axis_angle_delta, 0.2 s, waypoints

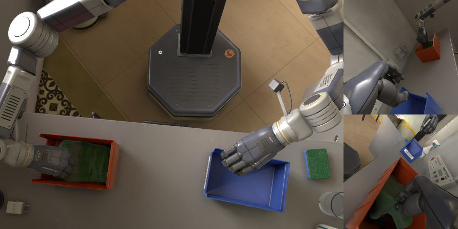R 523 -420 98, 11 8 -99, 7 99 8, 4, tips 15 31 126, 21 50 125, 4 50 127, -13 47 121, -28 49 109. L 503 50 231, 19 -32 -93, -47 80 -38, 30, tips 15 -24 124, 21 -70 125, 4 -69 125, -13 -69 122, -28 -72 109. Camera 562 -104 1067, -18 -1 -98, -2 100 0

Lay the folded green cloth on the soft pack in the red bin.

right position: -0.1 -1.1 -1.6; rotation: -1.00 0.02 -0.02 0.9; gripper: 0.0; thumb: 0.2 1.9 -0.6; index: -0.1 -0.8 -0.3; middle: 0.0 -0.6 -0.4; ring: 0.0 0.0 0.0; little: 0.0 0.0 0.0
left position: 0.0 0.0 0.0; gripper: 3.0; thumb: 0.0 0.0 0.0; index: 0.0 0.0 0.0; middle: 0.0 0.1 0.0; ring: 0.0 0.0 0.0; little: 0.0 0.0 0.0
